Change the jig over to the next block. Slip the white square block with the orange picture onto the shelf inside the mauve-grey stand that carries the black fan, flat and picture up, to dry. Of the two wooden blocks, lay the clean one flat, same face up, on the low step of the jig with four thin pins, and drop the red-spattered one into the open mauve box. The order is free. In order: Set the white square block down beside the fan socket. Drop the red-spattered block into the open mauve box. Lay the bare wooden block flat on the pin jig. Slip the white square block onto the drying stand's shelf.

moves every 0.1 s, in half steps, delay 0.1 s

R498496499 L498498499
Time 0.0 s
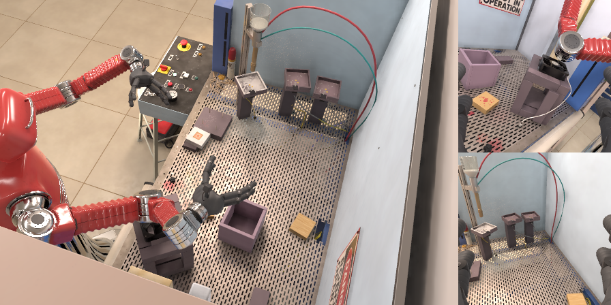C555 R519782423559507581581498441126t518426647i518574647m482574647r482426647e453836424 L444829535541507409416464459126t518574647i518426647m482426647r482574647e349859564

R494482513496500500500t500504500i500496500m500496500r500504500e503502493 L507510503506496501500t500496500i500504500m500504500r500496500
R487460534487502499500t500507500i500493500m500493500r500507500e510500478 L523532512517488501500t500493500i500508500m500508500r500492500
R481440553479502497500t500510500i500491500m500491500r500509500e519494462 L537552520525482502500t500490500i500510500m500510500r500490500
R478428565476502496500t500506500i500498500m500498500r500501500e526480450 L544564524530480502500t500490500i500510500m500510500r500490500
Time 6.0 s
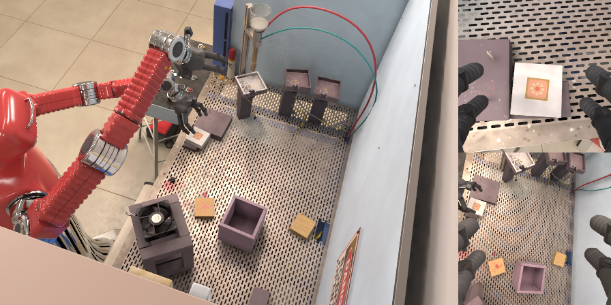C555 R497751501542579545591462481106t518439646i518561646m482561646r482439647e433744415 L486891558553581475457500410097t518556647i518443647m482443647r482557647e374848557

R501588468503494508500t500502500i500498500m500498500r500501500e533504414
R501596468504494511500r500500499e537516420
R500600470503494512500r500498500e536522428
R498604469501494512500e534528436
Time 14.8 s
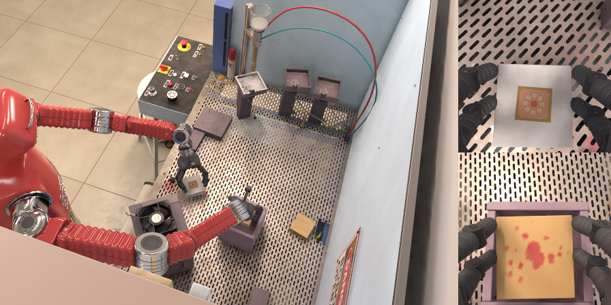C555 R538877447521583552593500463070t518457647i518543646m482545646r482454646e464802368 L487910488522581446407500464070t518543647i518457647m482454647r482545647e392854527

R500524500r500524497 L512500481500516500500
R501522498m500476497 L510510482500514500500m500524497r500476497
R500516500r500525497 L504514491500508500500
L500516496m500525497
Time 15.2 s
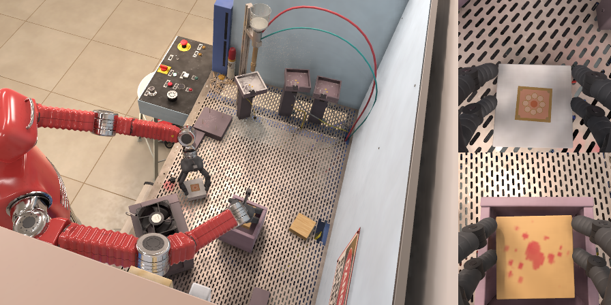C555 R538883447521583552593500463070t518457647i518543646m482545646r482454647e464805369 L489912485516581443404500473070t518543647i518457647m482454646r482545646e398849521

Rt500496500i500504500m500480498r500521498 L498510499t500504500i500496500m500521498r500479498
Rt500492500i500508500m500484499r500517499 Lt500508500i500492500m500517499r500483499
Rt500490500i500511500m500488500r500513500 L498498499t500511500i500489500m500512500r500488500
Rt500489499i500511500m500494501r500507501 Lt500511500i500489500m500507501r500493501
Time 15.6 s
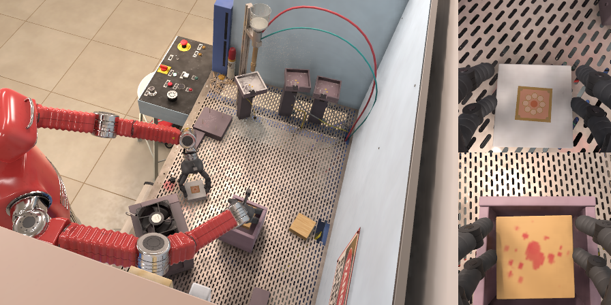C555 R538883448521583552593500463081t518451647i518548646m482546647r482454647e464806370 L489914485516581443404500473081t518549647i518452647m482454647r482546647e399848518

Rt500490500i500510500m500498502r500502502 Lt500510500i500490500m500502502r500498502
Rm500501502r500500502 Li500493500m500500502r500501502
Rm500503501r500497501 Lm500497502r500503502
Rm500505500r500495500 Lm500495501r500505501
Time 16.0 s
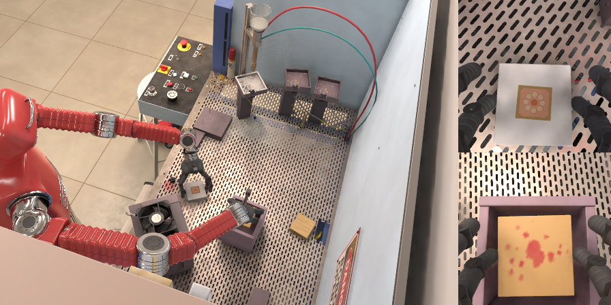C555 R538883448521583552593500463104t518440647i518559646m482548649r482453649e464806370 L489914485516581443404500473103t518560647i518440647m482452649r482548649e399848518

Rm500510499r500490499 Lm500492499r500509499
Rm500510498r500489498 Lm500491498r500509498
Rm500508498 Lm500492498r500508498
Lr500505498
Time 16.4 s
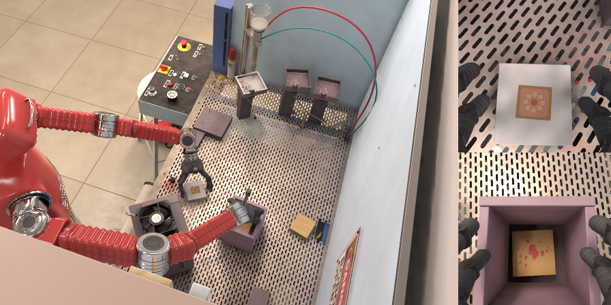C555 R538883447521583552593500463105t518439647i518560646m482559647r482442647e464806370 L489914485516581443404500473104t518560647i518440647m482442648r482558648e399848518

Lm500497499
hold
R498480499 L498480499
R498452499 L498450499
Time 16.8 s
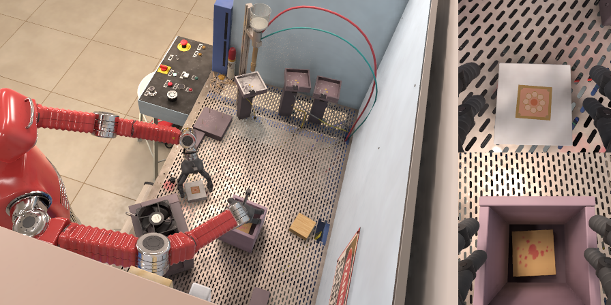C555 R538882447521583552593500463105t518439647i518560646m482560646r482440647e464806370 L489913485516581443404500473104t518560647i518440647m482440647r482560646e399848519

R503424503501504498500t500498500i500503500m500502500r500497500 L493420506500498500500t500503500i500497500m500497500r500503500
R510406511502510496500t500494500i500506500m500506500r500493500e497448503 L482402516500496500500t500505500i500495500m500495500r500505500
R522406520502520495500t500491500i500509500m500509500r500491500 L465408535500492500500
R534416532504530491500t500490500i500511500m500511500r500490500 L447424556498486499500e439524585
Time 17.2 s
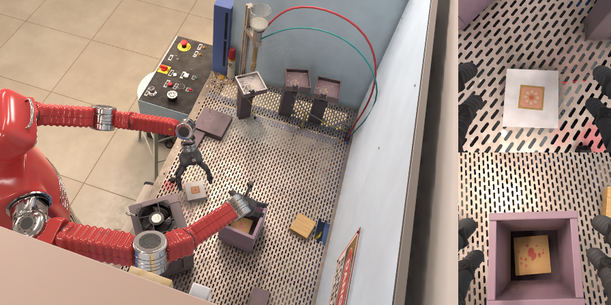C555 R541865450527582551590498456117t518433647i518566647m482566647r482433647e463796370 L485896488518581445405500470113t518565647i518436647m482435647r482565647e393850532

R539430537505534489500t500493500r500493500e501464533 L435440568498482499500e426526584
R540432537504536486500r500496500e504476537 L429446572497480501500
R539438535501536487500e502478545 L428448571497480501500
R540436537501534487500e502474555 L429448572497480501500
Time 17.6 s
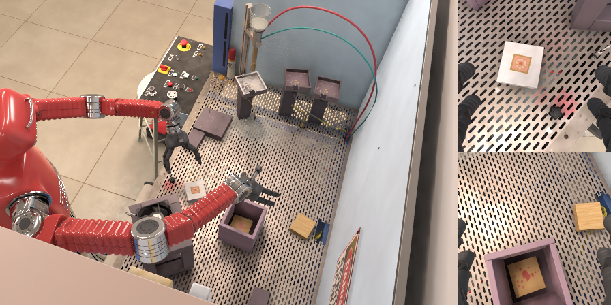C555 R550852457545578544576493435126t518426647i518574646m482574646r482426647e463789377 L472884503526581447410500456114t518565647i518435647m482435647r482565646e378854549

R540436537499534487500e500482559 L429448572498480499500
R540436537499536487500e501488568 L429446574498480499500
R541438535499538487500 L429446574497482501500
R540438537497536488500 L431446573497482501500
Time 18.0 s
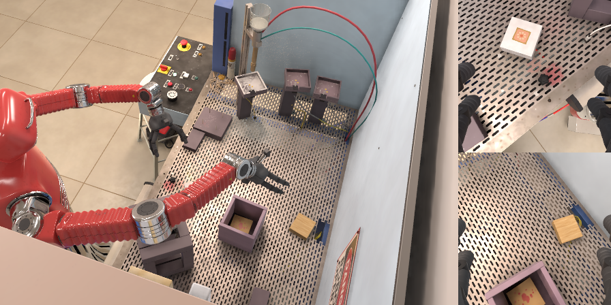C555 R558841464559574532559488420126t518426647i518574647m482574647r482426647e463787387 L459875516533580450416501445114t518565647i518435647m482435647r482565646e365854559

R536444533495532487500 L431446573500480500500
R527456527496526489500 L429448572500480500500
R518470514499516493500 L429448572498480499500
R507484505499508497500 L430448570497482501500
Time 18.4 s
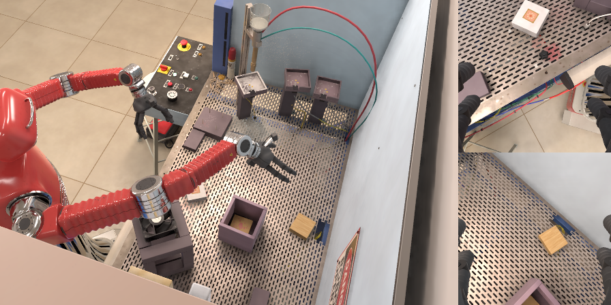C555 R566830470570570517539482410126t518426647i518574647m482574647r482426647e461786408 L443863534542579456427501432114t518565647i518435647m482435647r482565646e344849572

L430446570499482502500
L429446572500480500500e420468528
L430448570498480499500
L430448570498480499500
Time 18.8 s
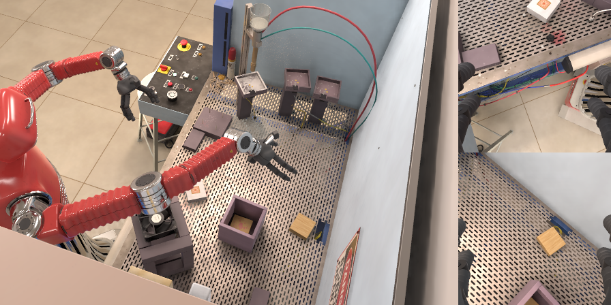C555 R566830470570570515538481409126t518426647i518574647m482574647r482426647e461786409 L430854547547579461436500423114t518565647i518435647m482435647r482565646e332844577

L432448571500480500500
L432448571500480500500
L438452562500484500500
L450460550500486500500
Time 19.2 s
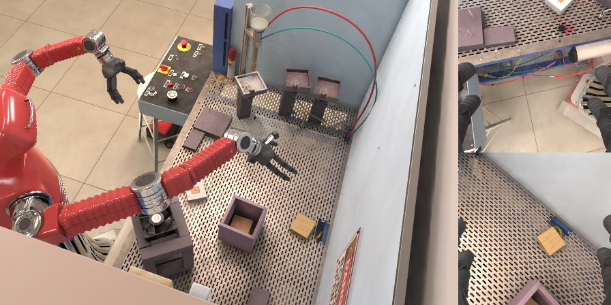C555 R566830470570570515538481409126t518426647i518574647m482574647r482426647e461786409 L415842563553579469449500414114t518565647i518435647m482435647r482565646e310831581

L469474530500492500500
L485488515500496500500
R500498500
hold
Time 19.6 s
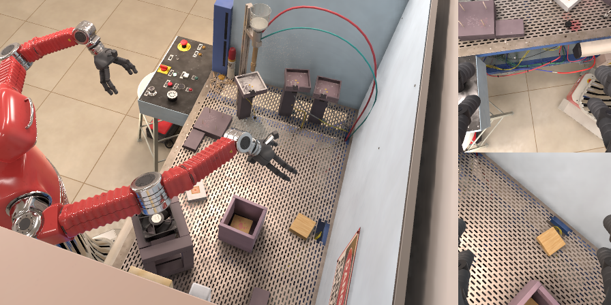C555 R566830470570570515538481409126t518426647i518574647m482574647r482426647e461786409 L411839568554579471452500412114t518565647i518435647m482435647r482565646e305827581

hold
hold
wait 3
R498500499 L499500497
R498508499e506524492 L499510497e500512500
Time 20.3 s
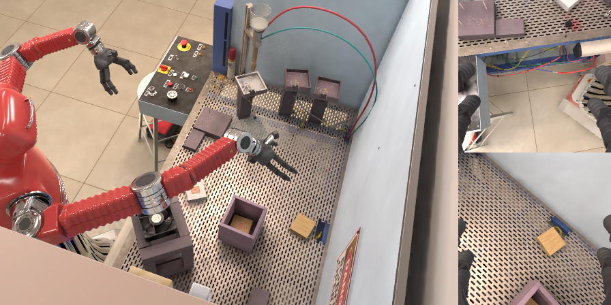C555 R566830470570570515538481409126t518426647i518574647m482574647r482426647e461787410 L411839568554579471452500412114t518565647i518435647m482435647r482565646e304827581

R498522499e511546485 L498522499e500522500
R499538497e514562484 L498534499e497530501
R501544498e513568486 L498544499499500502500e497534503
R498554499e512578488 L498554499e495542502
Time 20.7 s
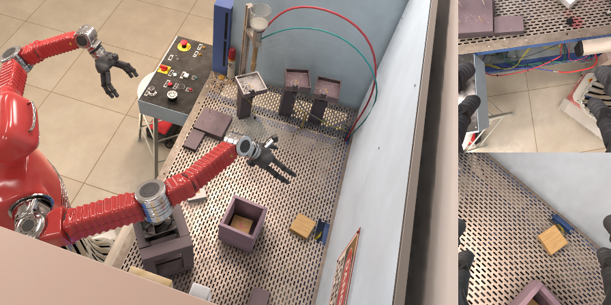C555 R566836470570570515538481409126t518426647i518574647m482574647r482426647e462794407 L411845567554579471452500412114t518565647i518435647m482435647r482565646e304830581

R498552499e511576490 L498552499e497544501
R500544500e510566491 L498544499e497542501
R500538500e510560493 L498538499e497538501
R498536499500500500500e510556493 L498536499e497534501
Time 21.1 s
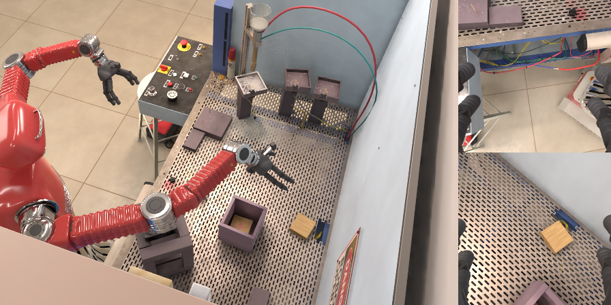C555 R566847470570570515538481410126t518426647i518574647m482574647r482426647e465810405 L411856567553579470452499412114t518565647i518435647m482435647r482565646e303839581

R498538499e510554493 L498536499e497534501
R498536499e509552495 L500534500e497532503
R498538499e510558493 L498538499e497536503
R498542499e510566493 L498544499e497538503
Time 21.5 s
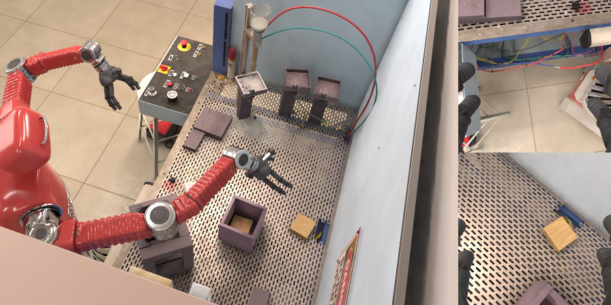C555 R566857470570570515538481410126t518426647i518574647m482574647r482426647e467824403 L411866567554579470452500412114t518565647i518435647m482435647r482565646e303848582

R498542499e510566493 L498542499e497538501
R498536499e509558495 L498536499e497532501
R498532499e508554497 L498532499e497528503
R498534499e508558497 L498534499e497530503
